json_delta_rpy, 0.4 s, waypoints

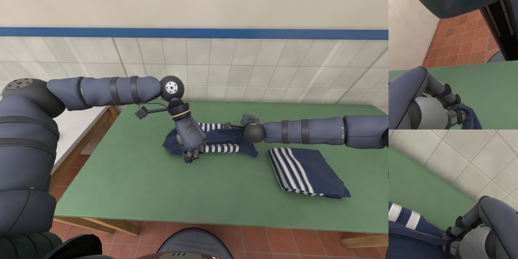R 641 -184 36, 37 -6 -93, 91 -16 37, 0, tips 15 40 125, 22 51 126, 6 49 126, -13 47 122, -28 49 109. L 372 57 141, 1 0 -100, 75 67 1, 0, tips 18 -40 125, 23 -53 126, 8 -50 126, -13 -47 121, -27 -49 109. Head 7 46. Camera 130 10 520, 69 8 -72, 12 -99 0

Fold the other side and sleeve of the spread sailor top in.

{"right": {"position": {"x": -1.6, "y": 0.6, "z": -1.3}, "rotation": {"roll": -0.4, "pitch": -0.6, "yaw": 0.0}, "grip": 0.01, "thumb": {"thumb_x": 3.6, "thumb_y": 35.1, "thumb_z": -18.4}, "index": {"index_x": -3.5, "index_y": -19.8, "index_z": -8.9}, "middle": {"middle_x": -0.9, "middle_y": -10.7, "middle_z": -6.4}, "ring": {"ring_x": 0.0, "ring_y": 0.7, "ring_z": 0.0}, "little": {"little_x": 0.1, "little_y": 0.7, "little_z": 0.0}}, "left": {"position": {"x": -11.0, "y": -1.4, "z": -14.3}, "rotation": {"roll": 0.0, "pitch": 0.0, "yaw": -1.8}, "thumb": {"thumb_x": 0.8, "thumb_y": -35.9, "thumb_z": -18.7}, "index": {"index_x": -4.2, "index_y": 19.1, "index_z": -8.9}, "middle": {"middle_x": -3.7, "middle_y": 11.9, "middle_z": -6.4}, "ring": {"ring_x": 0.0, "ring_y": 0.1, "ring_z": 0.0}, "little": {"little_x": -0.4, "little_y": -0.7, "little_z": 0.0}}}
